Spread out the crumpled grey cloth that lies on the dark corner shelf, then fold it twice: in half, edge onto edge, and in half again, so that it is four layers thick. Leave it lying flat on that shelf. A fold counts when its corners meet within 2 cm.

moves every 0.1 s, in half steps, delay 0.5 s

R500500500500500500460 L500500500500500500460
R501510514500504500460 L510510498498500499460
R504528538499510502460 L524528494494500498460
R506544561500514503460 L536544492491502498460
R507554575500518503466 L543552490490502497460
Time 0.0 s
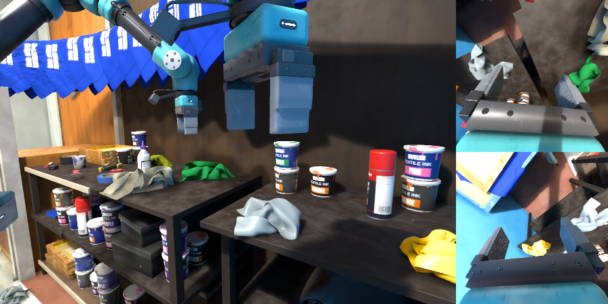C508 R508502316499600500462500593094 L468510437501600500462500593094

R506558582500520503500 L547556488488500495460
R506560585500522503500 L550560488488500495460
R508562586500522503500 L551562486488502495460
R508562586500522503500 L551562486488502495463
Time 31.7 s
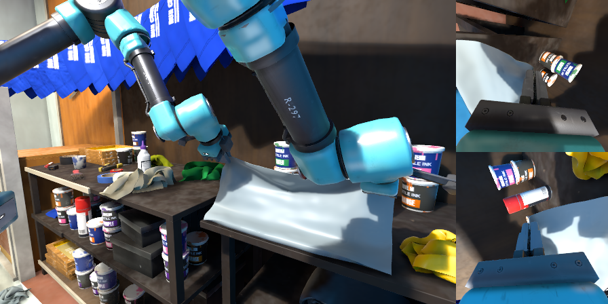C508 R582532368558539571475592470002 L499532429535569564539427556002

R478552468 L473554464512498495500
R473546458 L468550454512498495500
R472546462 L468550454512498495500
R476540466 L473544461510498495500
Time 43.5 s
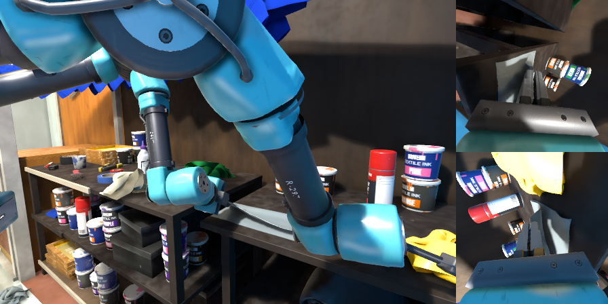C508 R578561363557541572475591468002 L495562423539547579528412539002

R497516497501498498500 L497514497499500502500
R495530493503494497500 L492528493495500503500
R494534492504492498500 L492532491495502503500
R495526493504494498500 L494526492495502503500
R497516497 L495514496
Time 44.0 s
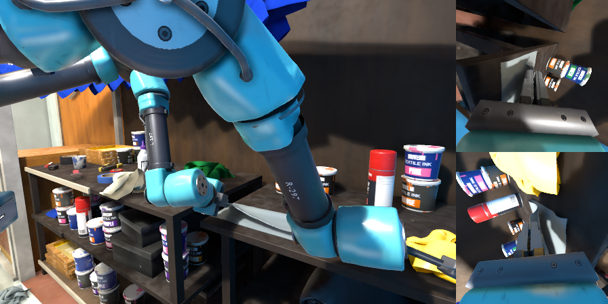C508 R578562363556541572474591468002 L495562423539547579528412539002

R498506499
hold
L500500500
hold
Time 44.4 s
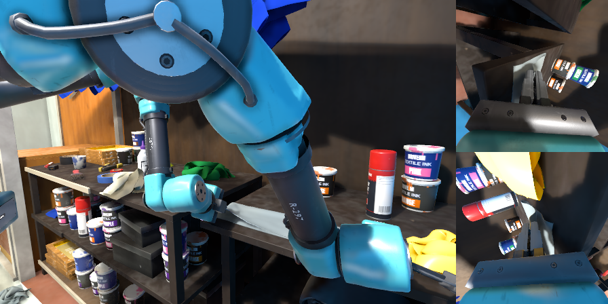C508 R577567361554539575477592469002 L494568421538551577530414541002

R500500500500498500518 L500500500500500500520
hold
hold
L500502500
hold
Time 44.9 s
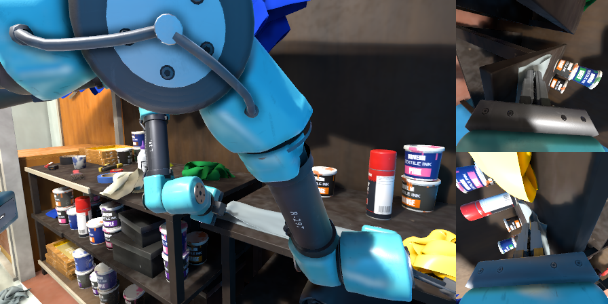C508 R577569361554538575478592469002 L493569421538552577530415542002

hold
R497502497499502502500 L497506497496500505500
R495498493496506507500 L494504492491500508500
R492490491495508515500 L490498487484502510500
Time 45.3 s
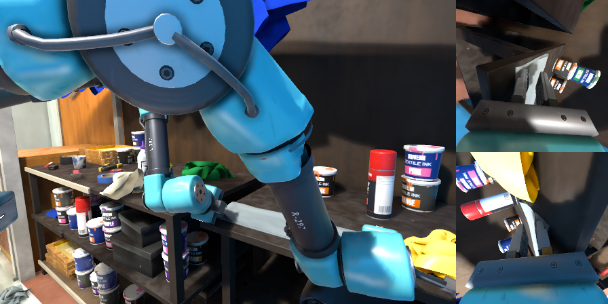C508 R577568361553538576478593469019 L494568421538551577530414542020

R489484488495510522500 L487492484480502511500
R487478484493514526500 L484486481475502513500
R483476483492516528500 L483482480471504515500
R476474485491518529500 L480478480470502516500
R474474488490520531500 L479476482469502518500
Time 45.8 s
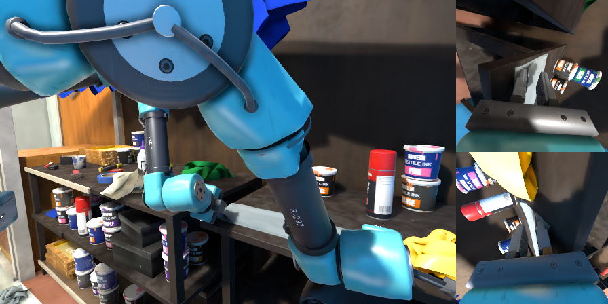C508 R577568360554540574475592469020 L493568421537554576531416544021

R472476499490520531500 L482478487471502515500
R470478516490518531500 L487482494477502512500
R471482528490520531500 L491484498482502508500
R473482535489522528500 L496488502488502505500
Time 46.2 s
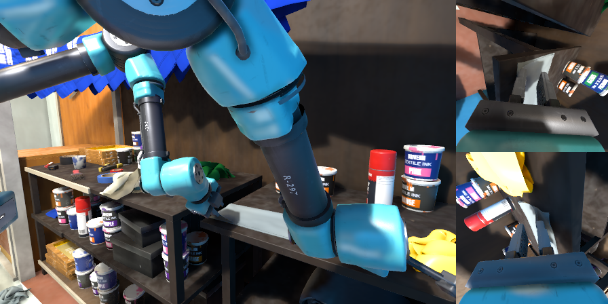C508 R574564357552553567456584468020 L490565417533570564540429558022

R475486539489524528500 L497492503492500503500
R476488540489524528500 L497492503493500505500
R476490540491524526500 L497492503493500505500
R475488542490526523500 L496492505492500503500
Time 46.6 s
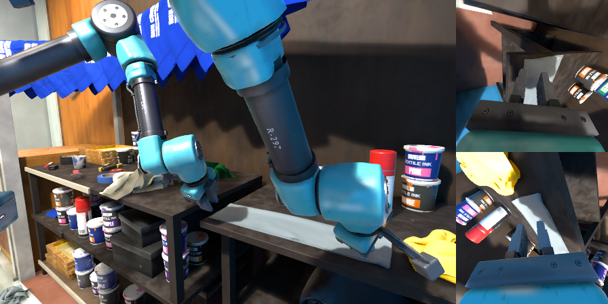C508 R567558357547569555434569471020 L486561414525585547548447570022

R476488540489528522500 L496492505492502503500
R476488540489528522500 L499490504490502505500
R478488541492528522500 L498490506490500505500
R478488541492528522500 L496492505490500505500
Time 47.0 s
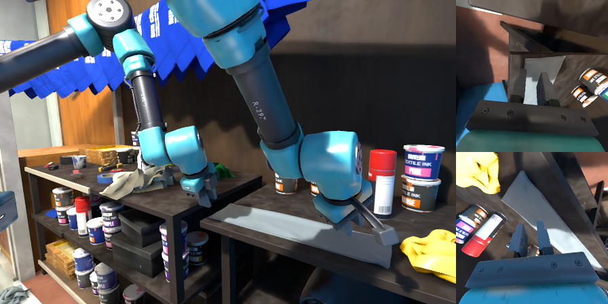C508 R562555365540582542416551480020 L485558414522589540551454573022

R476490540490530521500 L496492505490502505500
R476488540492530519500 L498490506490502505500
R476488540492530519500 L498490506490500505500
R476488540490530518500 L498492506492500506500
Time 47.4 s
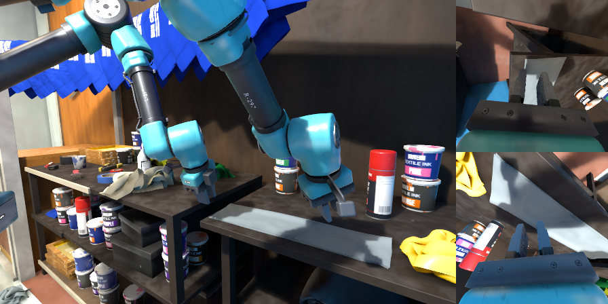C508 R556552374532591528406534496020 L484556415520592534553461576022

R476490540491532516500 L498492506492500506500
R476488540494532516500 L498490506490500505500
R476490537493530518500 L498490506490502505500
R477490539494530516500 L498492506492502503500
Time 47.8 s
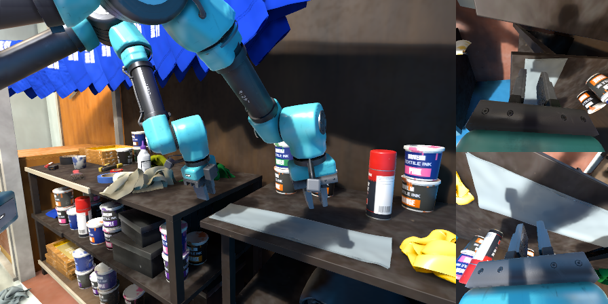C508 R551550383521596516403519516020 L484554417517595527555468578022

R481492534494526513500 L499492504492500503500
R485492527497522510500 L499494502495500503500
R488496516498514506500 L499496502496500502500
R495498506497506503500
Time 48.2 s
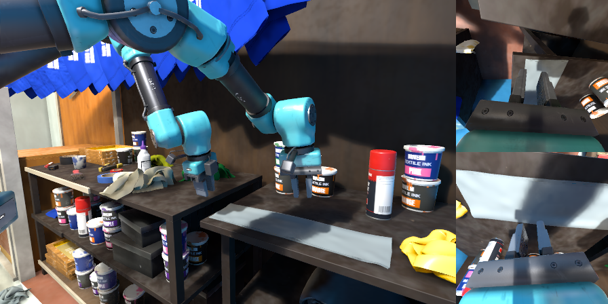C508 R546547392511599506408508538020 L483552418512597520556476580022

hold
hold
hold
R500516500500500500540
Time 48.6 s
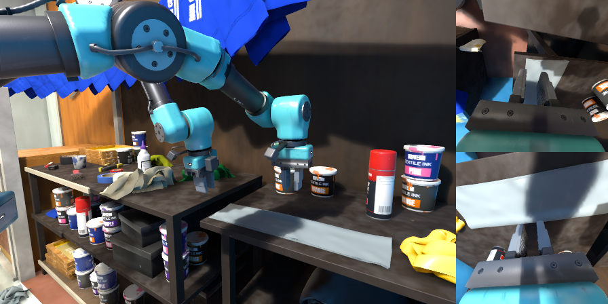C508 R542545399501600500417501556020 L483551419510598514557482580022

R500546497500500500540
R498570496500500500540
R500576494500500500540
R500574497500500500540
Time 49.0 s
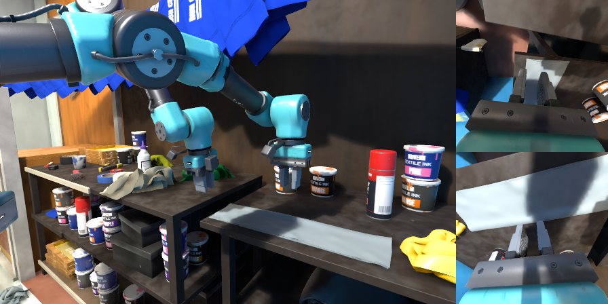C508 R541545400500600499418500558020 L483550419510599513557483580022

R500576497503500500534
R498568496
R500554497500500500500
R500536500
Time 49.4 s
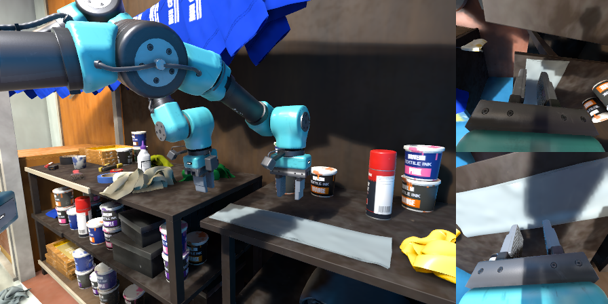C508 R541554400500600499419500558043 L483550419510599514557483580022

R500518500
R498516499
R498512499
R498508499
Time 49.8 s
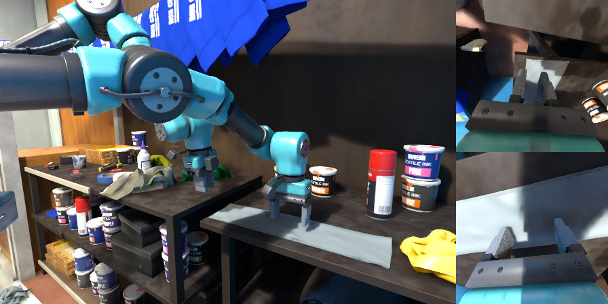C508 R541570399500600500419500558079 L483550419510599514557483580022

R498506499
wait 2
R498506499500500500460
R497506497500500500490
R498506499500498500490
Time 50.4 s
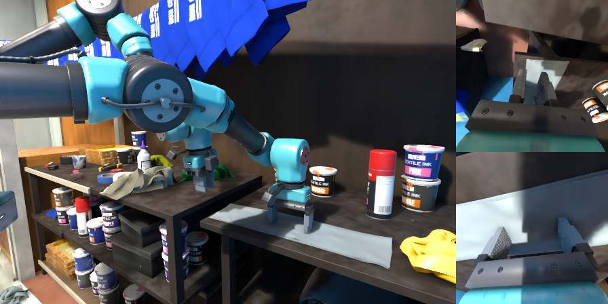C508 R541573399500600500418500558086 L483550419510599514557483580022

R499506502498498499490
R499506502497500500490
R500506500499500502490
R498506499500500500500
hold
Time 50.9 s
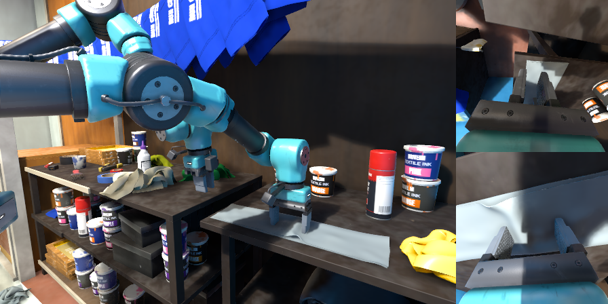C508 R541572399500600500418500558076 L483550419510599514557483580022

R499506502500500500490
R500506500500500500490
R498506499500500500490
R498506499500500500490
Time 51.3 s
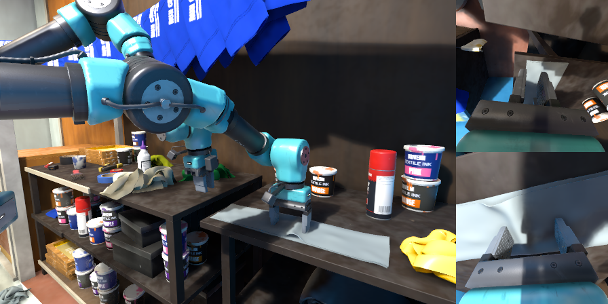C508 R541573399500600500418500558072 L483550419510599514557483580022

R497506500500500500490
R497506500500500500490
R500506500499500502490
R500506500499500502490
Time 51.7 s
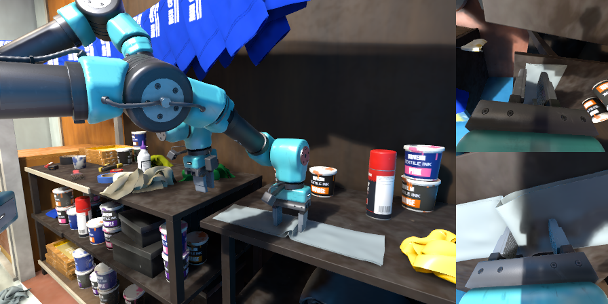C508 R541573399500600500418500558053 L483550419510599514557483580022

R497506500500500500490
R497506500500500500490
R498506499500500500490
R498506499500500500490
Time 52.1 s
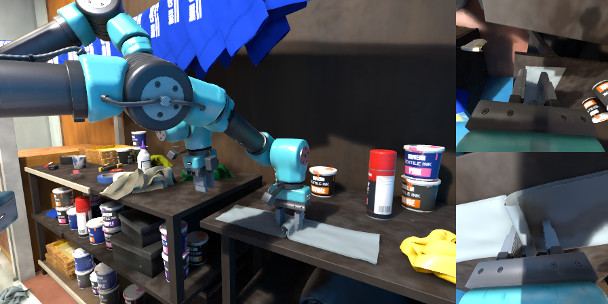C508 R541572399500600500418500558034 L483550419510599514557483580022

R498506499500500500493
R497506500500500500495
hold
hold
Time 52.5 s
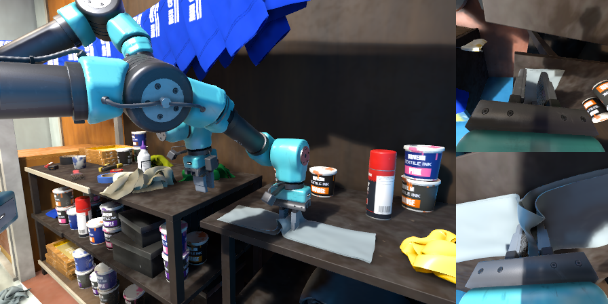C508 R541573399500600500418500558015 L483550419510599514557483580022

hold
hold
R499506502499498502490
hold
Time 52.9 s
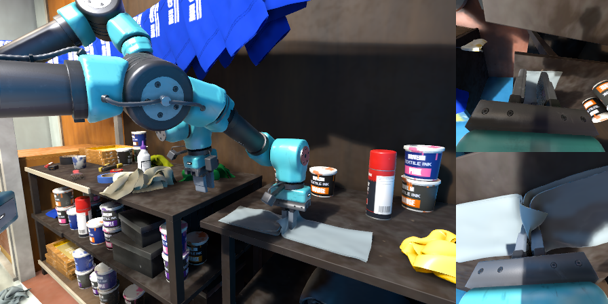C508 R541572399500600500419500558004 L483550419510599514557483580022

R497506500500500500500
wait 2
R497482500498500499500 L480486511499500502500
R497458500497500497500 L456472523497500503500
R502434501497500495500 L441462531496500505500
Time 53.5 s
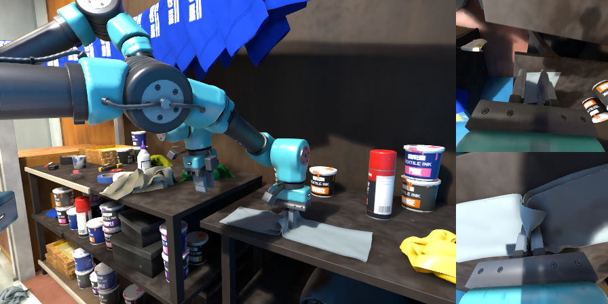C508 R541572399500600500418500557004 L483550419510599514557483580022

R501430498495500493500 L437460536495500503500
R501424498495500493500 L436458537495500503500
R504426498494500495500 L436458535496500505500
R510428495495500493500 L436456535496500505500
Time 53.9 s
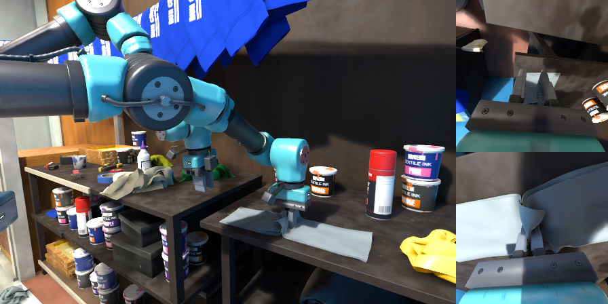C508 R541571399500600499418500558003 L481549420509599513557484581022

R511430491497500495500 L436454535495500503500
R513430488497500495500 L439452534
R516430487495500493500 L437452536496500505500
R519436484495500493500 L436454535496500505500
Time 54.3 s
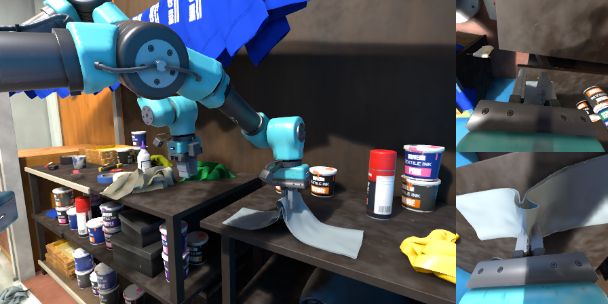C508 R541556399505600496419506558003 L468541428507599510557488581022

R524444481495500496500 L436456535496500505500
R528452477495500496500 L437456536496500505500
R531462474497500495500 L437458536495500503500
R535466472497500495500 L436458535495500503500
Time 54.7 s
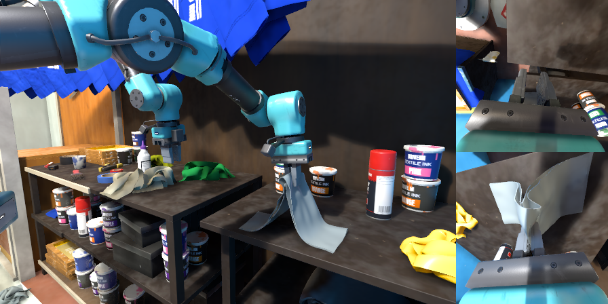C508 R543541397509599494419511558003 L454530435505600507558492581022

R535472472497500495500 L440462533496500505500
R529478475497500495500 L450468528496500505500
R523482480 L463476521
R513492490498500499500 L480486511
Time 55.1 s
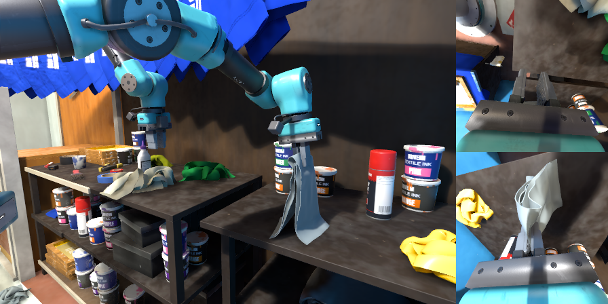C508 R548528393513599490419516557003 L440520443502600503558496581022

R504498498
hold
L502500501
hold
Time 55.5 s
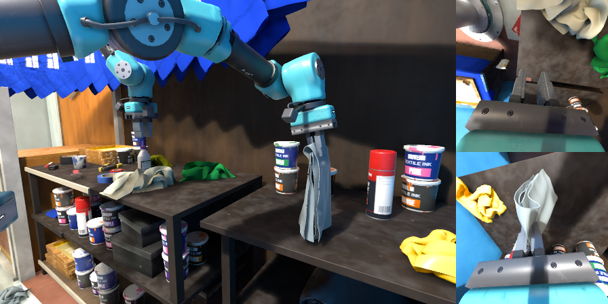C508 R555522387517598488420520557003 L427512450500600500558500581022

hold
hold
hold
hold
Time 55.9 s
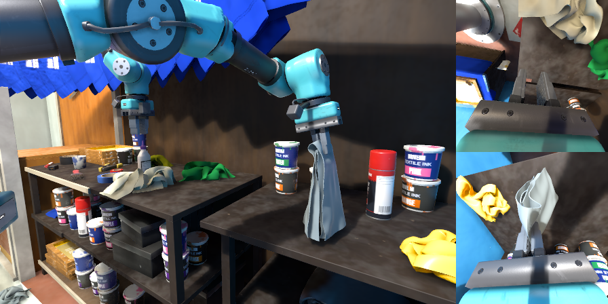C508 R557520385517598488420521556003 L424510452499600500558501581022

hold
hold
hold
hold
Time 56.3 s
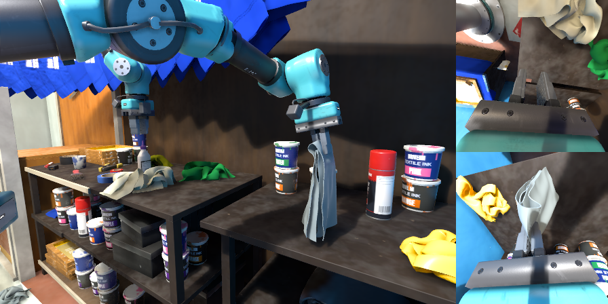C508 R557521385517598488420521556003 L424510452499600500558501581022

hold
hold
hold
hold
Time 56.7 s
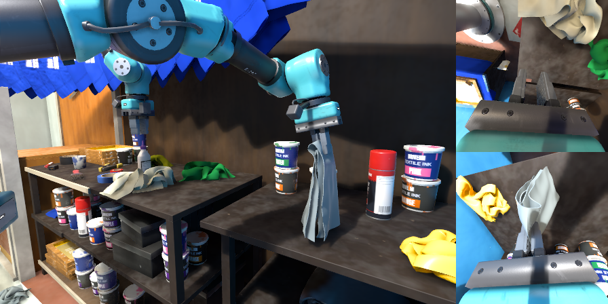C508 R557521385517598488420521556003 L424510452499600500558501581022

hold
hold
hold
hold
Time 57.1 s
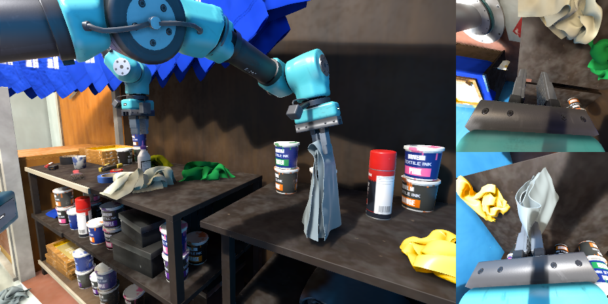C508 R557521385517598488420521556003 L424510452499600500558501581022

hold
hold
hold
hold
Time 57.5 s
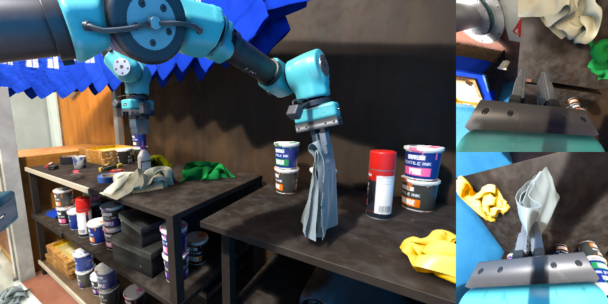C508 R557521385517598488420521556003 L424510452499600500558501581022

hold
hold
hold
hold
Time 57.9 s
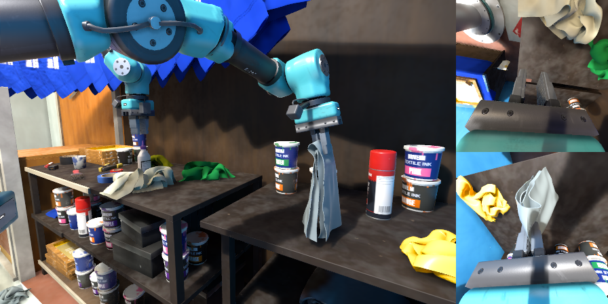C508 R557521385517598488420521556003 L424510452499600500558501581022

hold
hold
hold
hold
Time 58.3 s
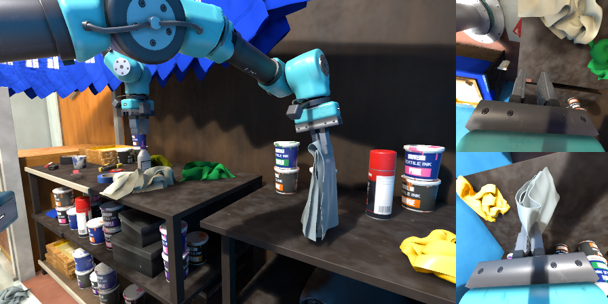C508 R557521385517598488420521556003 L424510452499600500558501581022

hold
hold
hold
hold
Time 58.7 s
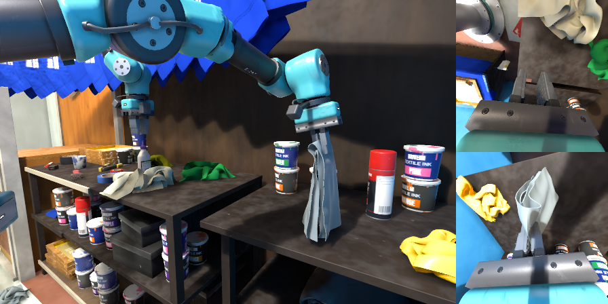C508 R557521385517598488420521556003 L424510452499600500558501581022

hold
hold
hold
hold
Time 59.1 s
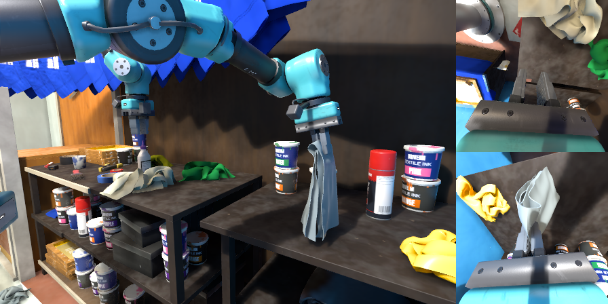C508 R557521385517598488420521556003 L424510452499600500558501581022

hold
hold
hold
hold
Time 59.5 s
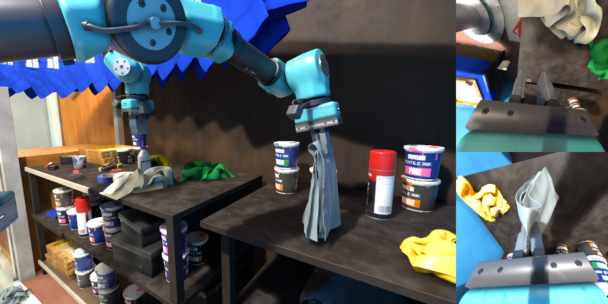C508 R557521385517598488420521556003 L424510452499600500558501581022

R484512513497500495500
R465526525493500489500
R453532533490500487500
R449534535490500487500
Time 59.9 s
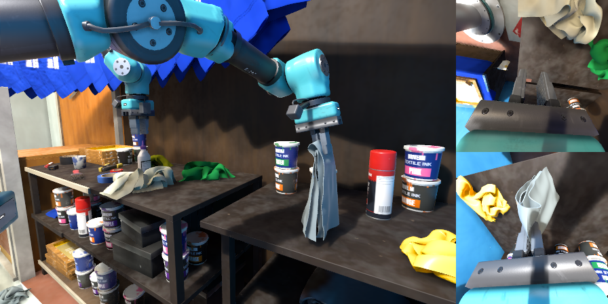C508 R557521385517598488420521556003 L424510452499600500558501581022

R445536540489498485500
R445536537489500485500
R446540538490500484500
R447544537490500484500
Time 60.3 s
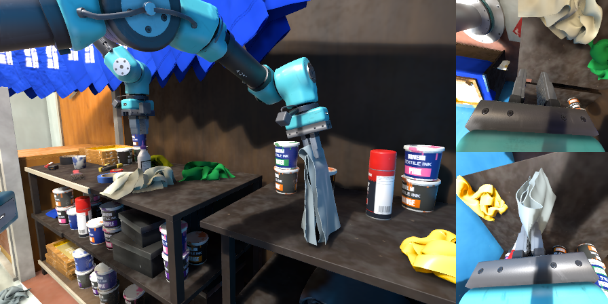C508 R552524389522596484422527556003 L424510452499600500558501581022

R449548535490500487500
R454550532490500487500
R454552532489500485500
R454554532489500485500
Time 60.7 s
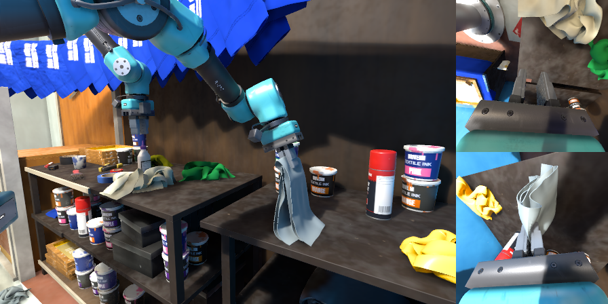C508 R540532397533591476425540553003 L424510452499600500558501581022

R454552532489500485500
R454554532489500485500
R454552532490500484500
R453550533490500484500
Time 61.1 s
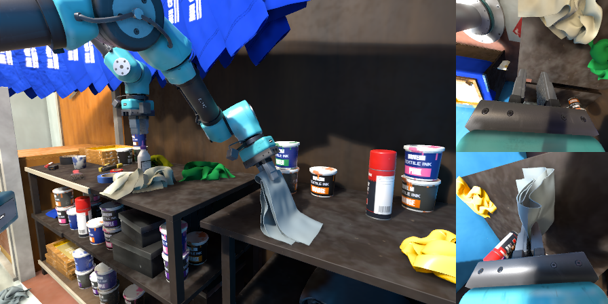C508 R529543405543585470430552549003 L424510452499600500558501581022

R451550532489500485500
R451546532489500485500
R457538529490500487500
R462530526493498489500
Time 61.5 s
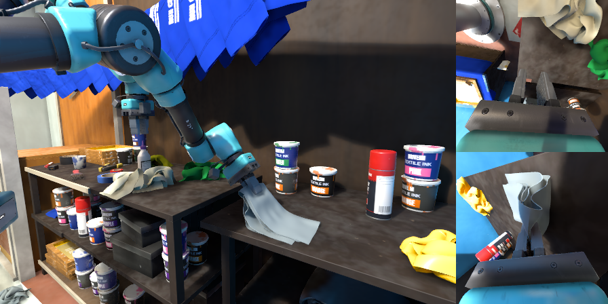C508 R519555412552577463437564544003 L424510452499600500558501581022

R480516514
R493504505498500499500
R500500500
hold
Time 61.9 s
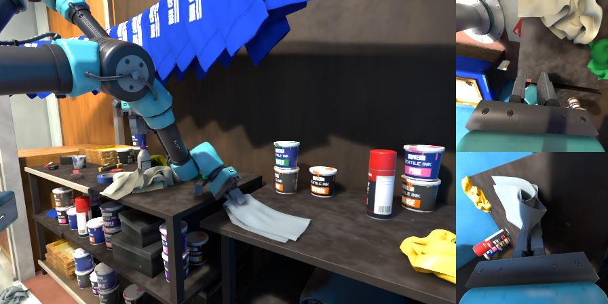C508 R508565419560567457445574539003 L424510452499600500558501581022

hold
R512480492506498502500
R523456483513496506500
R532440478518496510500
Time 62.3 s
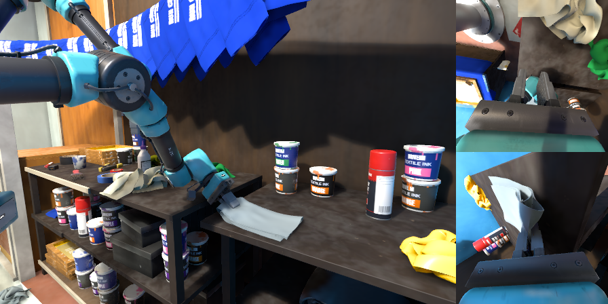C508 R505568422563564456448577537003 L424510452499600500558501581022

R538434474519494511500
R544430467522494511500
R548432465522494511500
R550436464522492511500
R553436463522492511500
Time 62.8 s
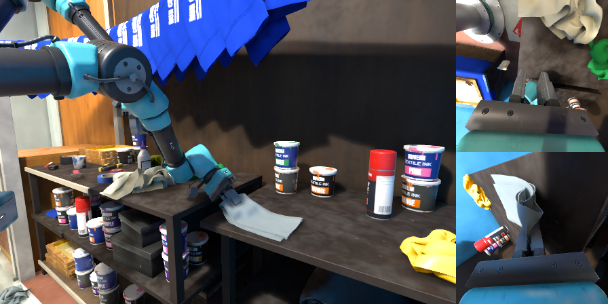C508 R507563420562567460445574539003 L424510452499600500558501581022

R553438463522494511500
R554438462522494511500
R555442460522492511500
R559446459522494511500
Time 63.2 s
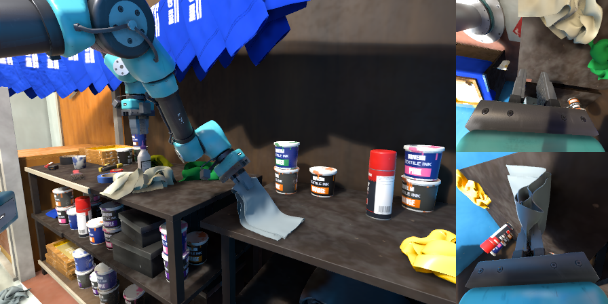C508 R516549413558578474438562548003 L424510452499600500558501581022

R562454458522494511500
R565460455522492511500
R567468452522492511500
R566472454522494511500
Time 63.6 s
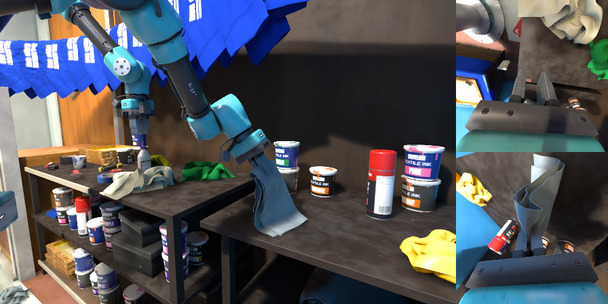C508 R528535405552585491430548554003 L424510452499600500558501581022

R554476462518496510500
R542480470513496506500
R523490485
R508498497502500501500
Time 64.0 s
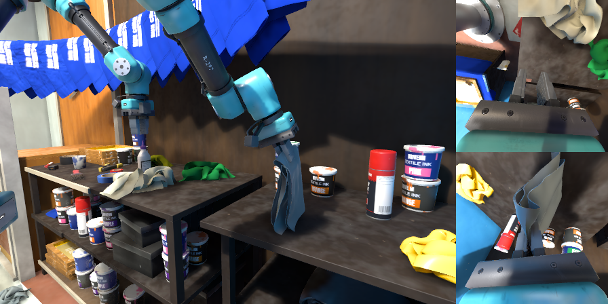C508 R541525395544589509424532556003 L424510452499600500558501581022

R499500502
hold
hold
hold
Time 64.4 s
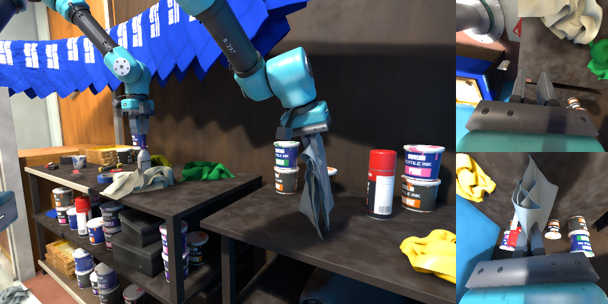C508 R553519387537590523420519557003 L424510452499600500558501581022

hold
hold
hold
hold
